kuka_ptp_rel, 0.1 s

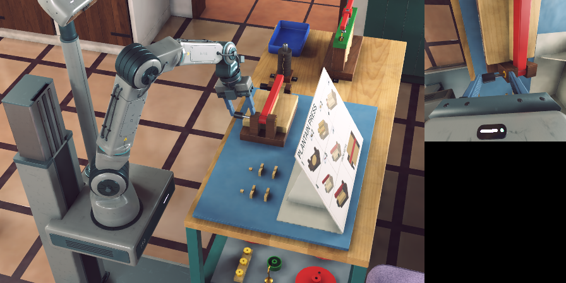R joints -22 15 40 106 -28 57 -15, 363 370 119, 27 1 -96, 96 0 27, 60. Torso joints 351. Base. Camera 812 -1172 1398, -26 71 -66, 95 31 -4

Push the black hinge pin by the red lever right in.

PTP_REL {A1 -0.74, A2 -0.41, A3 -0.58, A4 0.73, A5 -2.05, A6 -0.96, A7 1.67}
GRIP(53.0)
